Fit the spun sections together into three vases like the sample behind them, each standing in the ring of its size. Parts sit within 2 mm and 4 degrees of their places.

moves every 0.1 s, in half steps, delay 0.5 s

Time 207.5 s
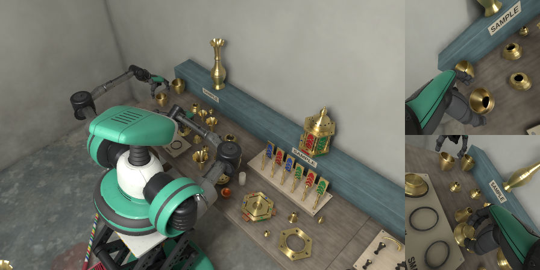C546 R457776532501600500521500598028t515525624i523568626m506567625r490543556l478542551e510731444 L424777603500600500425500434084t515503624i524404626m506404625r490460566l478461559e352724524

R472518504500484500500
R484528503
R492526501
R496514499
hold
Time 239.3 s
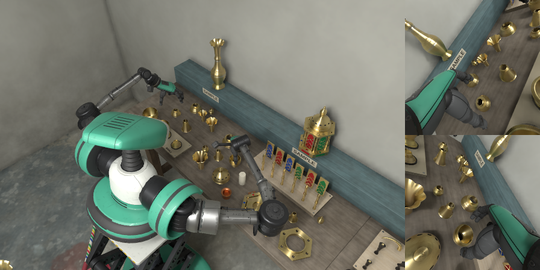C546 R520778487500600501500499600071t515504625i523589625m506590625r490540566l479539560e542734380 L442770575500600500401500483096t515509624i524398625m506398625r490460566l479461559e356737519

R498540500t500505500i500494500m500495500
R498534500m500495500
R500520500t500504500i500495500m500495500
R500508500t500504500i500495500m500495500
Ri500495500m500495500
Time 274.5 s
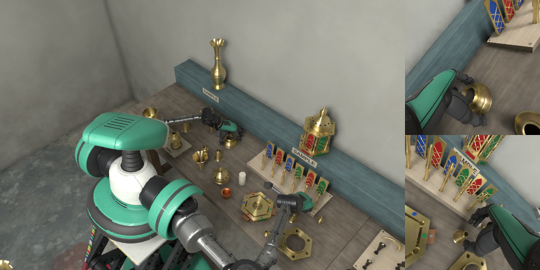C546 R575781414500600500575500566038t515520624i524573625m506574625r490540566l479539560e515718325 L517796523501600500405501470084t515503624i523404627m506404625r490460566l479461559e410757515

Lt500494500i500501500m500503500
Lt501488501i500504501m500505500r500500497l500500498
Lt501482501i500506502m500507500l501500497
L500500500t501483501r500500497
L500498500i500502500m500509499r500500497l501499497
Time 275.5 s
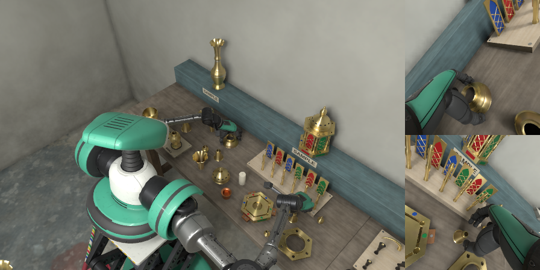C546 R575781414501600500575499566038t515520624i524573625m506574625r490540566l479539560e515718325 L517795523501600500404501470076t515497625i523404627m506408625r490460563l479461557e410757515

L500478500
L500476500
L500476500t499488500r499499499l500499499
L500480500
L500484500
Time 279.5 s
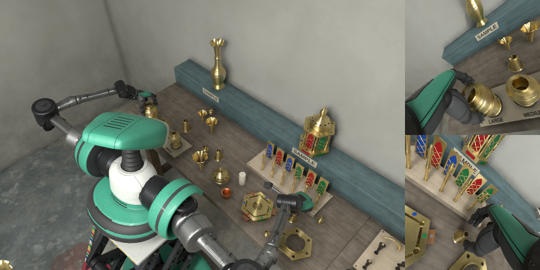C546 R575781414500600500575500566038t515520624i524573625m506574625r490540566l479539560e515717325 L415766557504600500441502420075t514496625i523405627m506408625r490457556l478458551e326708494

L500504500
L500508500
L500510500
L500510500
L500510500
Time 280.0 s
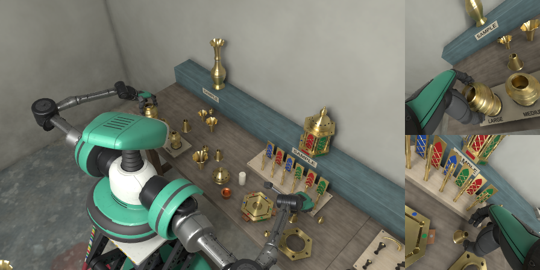C546 R575781414500600500575500566038t515520624i524573625m506574625r490540566l479539560e515717325 L415766557504600500441502420075t515496625i523405627m506408625r490457556l478458551e326708494

L500510500
L500510500
L500508500
L500498500
hold
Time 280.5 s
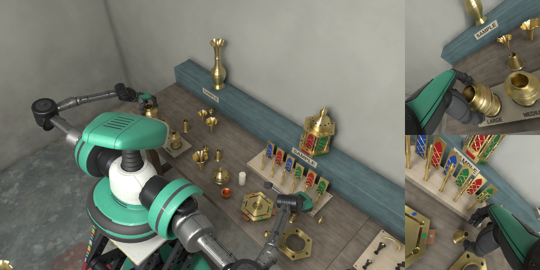C546 R575781414500600500575500566038t515520624i524573625m506574625r490540566l479539560e515717325 L415768557504600500441503420075t515497625i523405627m506408625r490457556l478458551e326708494

hold
Lt499487500
hold
hold
Lt499490500m500509499
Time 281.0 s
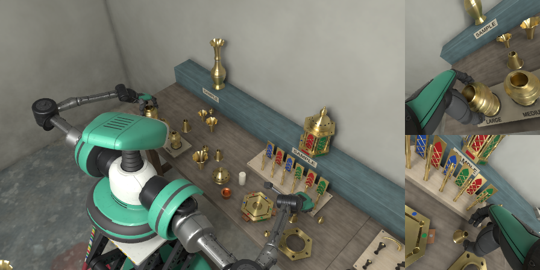C546 R575781414500600500575500566038t515520624i524573625m506574625r490540566l479539560e515717325 L415769557504600500441503420075t515497624i523405627m506408625r490457556l478458551e326708494

L500498500t500496500m500504500
Lt500501500m500499500
L500494500t500501500i500498500m500499500
L500480500t500502500i500497500m500498500
L500462500t500499500i501497498m500501500r500503510l501503508
L500442500t500499500i501504498m500501500
L502432500t500499500i501505498m500501500
L516446496500502500500i500504498m500499500r500500503
L534470494500504500500i500506499m500499500
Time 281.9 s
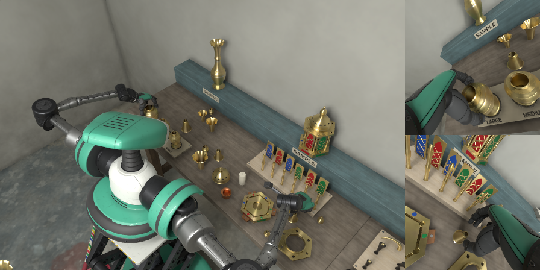C546 R575781414500600500575500566038t515520624i524573625m506574625r490540566l479539560e515717325 L415768557504600500441503420078t515498624i523403627m506407625r490457556l478458551e326708494

L560496495500508500500i500512500
L585512493498512502500i500513500
L600520490498512502500t500495500i499500500m500503500
L606520488500514502500t500488500i500499500m500507500r500500498l500499499
L606522488500514502500t500495500i500503500m500505500r499500500l500499500
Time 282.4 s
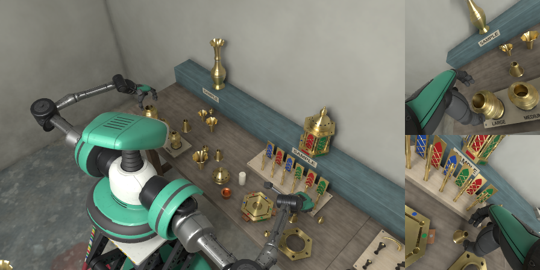C546 R575781414501600500575499566038t515520624i524573625m506574625r490540566l479539560e515717325 L417755557504600501440503420075t515498624i524408625m506407625r490460566l479462559e326708494

L604524489500514502500t500495500i500505500m500508500r500500501
L590536490500514502500t500496500i500505500m500511500r500500501l500500501
L572546490502512502500i500502500m500505500e560536521
L548552493t500496500m500505500e533524509
L528554496i500502500
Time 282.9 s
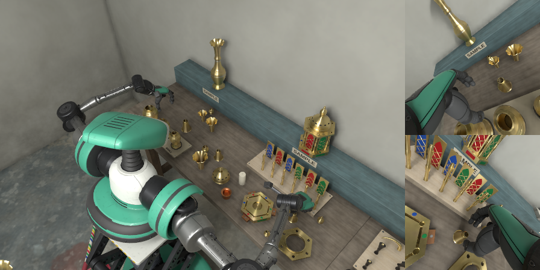C546 R575781414500600500575500566038t515520624i524573625m506574625r490540566l479539560e515717325 L440758554503600500431501427062t515491624i524417625m506411625r490460565l479461559e340728511

L512552497500500500500t500492499i500504499m500505499r500500498l501500498
L504544499t500499500i500501500m500501500r500500499l501500500
L502526500i500498500r500500501
Lr500500501l500500501
hold
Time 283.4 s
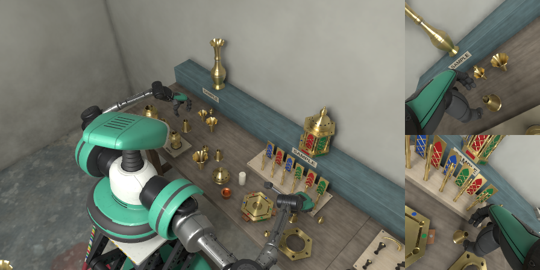C546 R575781414500600500575500566038t515520624i524573625m506574625r490540566l479539560e515718325 L459770551500600500425500434049t515486624i524423625m506420625r490460566l478461560e360743520

hold
L500510500
L500522500
L500532500
L500536500t500497500i500502500m500503500
L500534500t500495500i500504500m500505500
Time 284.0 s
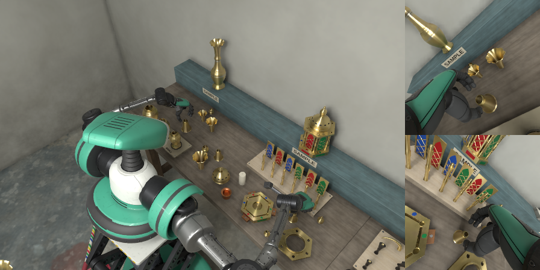C546 R575781414500600500575500566038t515520624i524573625m506574625r490540566l479539560e515718325 L461777551500600500425500434046t515484624i524422625m506422625r490460566l479461559e360746519

L498526498t500495500i500504500m500505500
L500512500t500495500i500504500m500505500
Lt500496500i500504500m500505500
Lt500496500i500504500m500505500
Lt500496500i500504500m500505500
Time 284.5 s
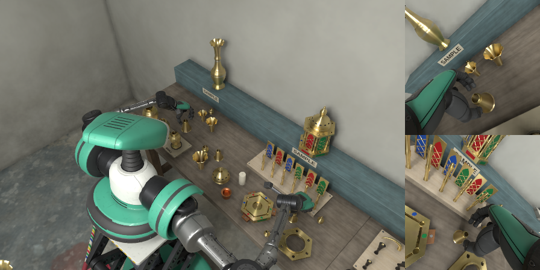C546 R575781414500600500575500566038t515520624i524573625m506574625r490540566l479539560e515718325 L461783551500600500425500434046t515484624i524423625m506423625r490460566l479461560e360748518

Lt500496500i500504500m500505500
Lt500495500i500504500m500505500
Lt500501500i500504500m500500499
Li500504500m500500499
Li500502500
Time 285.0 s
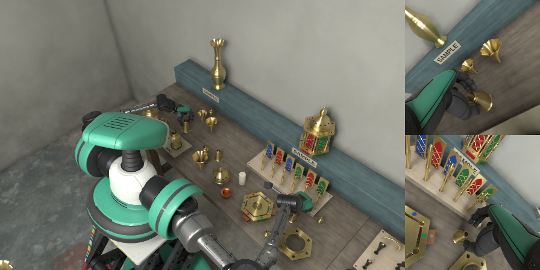C546 R575781414500600500575500566038t515520624i524573625m506574625r490540566l479539560e515718325 L461787551500600500425500434030t515476624i524430625m506432625r490460566l479461560e359749517

Lt501492499m500504500
Lt501487498i499503499m500506499r500500497l500500497
Lt500491498i500501499m500504499
L500498500t500492498i499503499m500504498r500500497l501500497
L500496500t500491498i499504499m500505498r500500497l501499498
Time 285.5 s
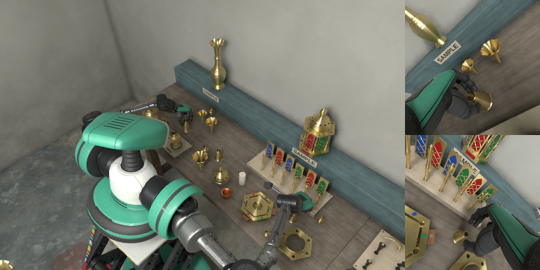C546 R575781414500600500575500566038t515520624i524573625m506574625r490540566l479539560e515718325 L461787551500600500425500434027t515476625i524435625m506434625r490460566l479461560e359748517

L500492500r500500497l501499498
L500490498t500490498m500506498r500500497l500500498
L500488498r500500497l500500498
L500486500i500505499l500500498
L500482502r500499497l500499498
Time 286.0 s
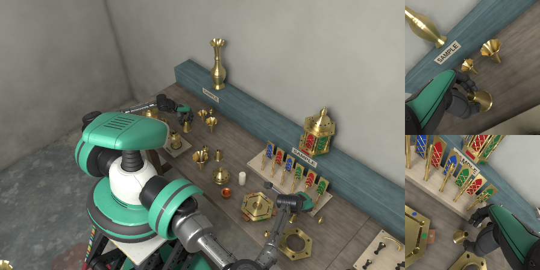C546 R575781414500600500575500566038t515520624i524573625m506574625r490540566l479539560e515718325 L461787551500600500425500434024t515474624i524435625m506435625r490460563l479461557e359748517

L500478500t501488497l500499498
L500476500t501487496i499505498m499507497
L498476500r500499499l500499499
L500480500498500500500t501487497
L500484500r499499499
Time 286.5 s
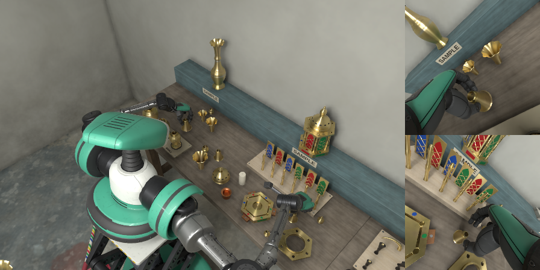C546 R575781414500600500575500566038t515520624i524573625m506574625r490540566l479539560e515718325 L461785551500600500425500434024t515474624i523435625m506435625r490460559l479460553e359748518

hold
hold
hold
L498482498
L498462498
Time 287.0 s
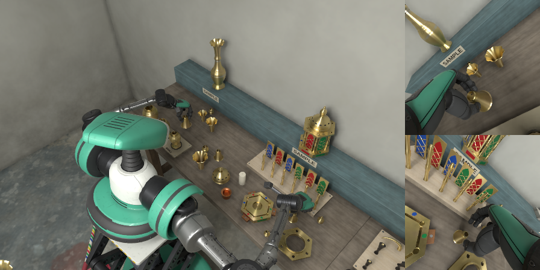C546 R575781414500600500575500566038t515520624i524573625m506574625r490540566l479539560e515718325 L461779551500600500425500434023t515474624i524435625m506435625r490458557l478458551e360747518

L492438502
L484422502
L464414504500498500500
L448416506500494500500e469458497
L430428508500490500500
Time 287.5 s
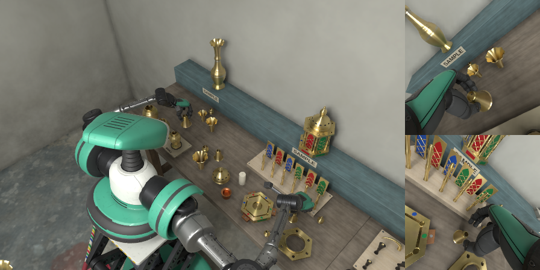C546 R575781414500600500575500566038t515520624i524573625m506574625r490540566l479539560e515718325 L461777551500600499425499434023t515474624i524435625m506435625r490458556l478458551e360746519

L416444509500488502500
L408460510500486502500
L404470511500486500500
L402476512500488500500
L404478511500488500500
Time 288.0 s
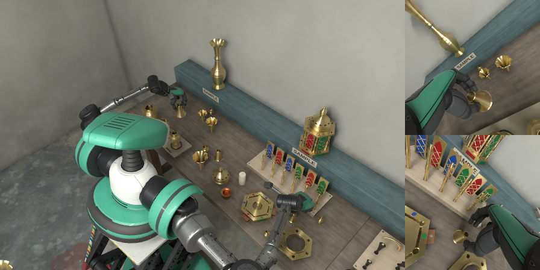C546 R575781414500600500575500566038t515520624i524573625m506574625r490540566l479539560e515717325 L454758552500600499426500432023t515474624i524435625m506435625r490458556l478458551e357739520

L418484508500488500500
L434496507500490500500
L460514505498494502500e478470464
L480524504e490490484
L494520501e494498493
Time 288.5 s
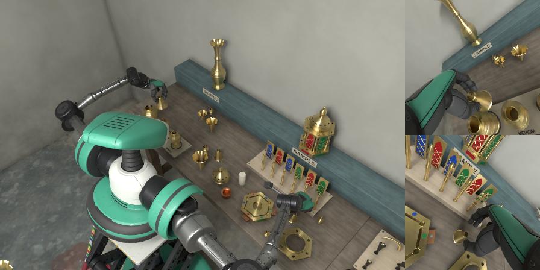C546 R575781414500600500575500567038t515520624i524573625m506574625r490540566l479539560e515717325 L430747556500600500435500424023t515474624i524435625m506435625r490458556l478458551e337724509

Le497498497
hold
hold
hold
L500504500
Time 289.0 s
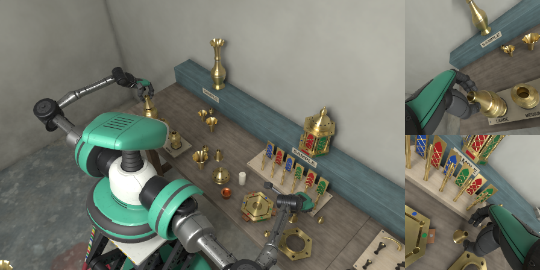C546 R575781414500600500575500566038t515520624i524573625m506574625r490540566l479539560e515718325 L415748557500600500440500420023t515474624i524435625m506435625r490458556l478458551e327710497

L500508500
L500510500
L500510500
L500512498
L500512498502500498500
